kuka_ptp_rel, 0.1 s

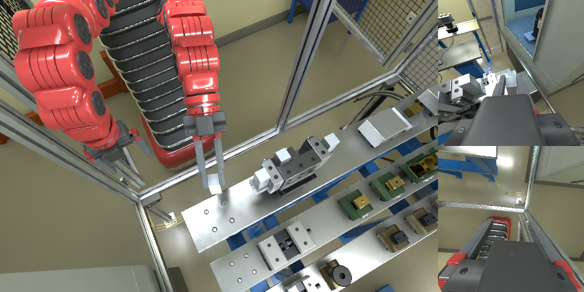R joints -52 32 34 5 -5 -37 -18, 655 -171 260, 0 0 -100, 0 -100 0, 80. L joints 30 16 -36 15 -37 -23 -11, 810 -18 319, 78 -27 -57, -33 -94 0, 23. Torso joints 857. Camera 955 -50 804, -39 14 -91, 45 89 -5

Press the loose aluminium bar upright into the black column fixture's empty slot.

R: PTP_REL {A1 0.07, A2 0.01, A3 -0.07, A4 0.01, A5 -0.03, A6 -0.02, A7 0.05}
L: PTP_REL {A1 -4.44, A2 -0.34, A3 1.88, A4 2.25, A5 -0.76, A6 -1.20, A7 -1.66}
L: GRIP(0.0)
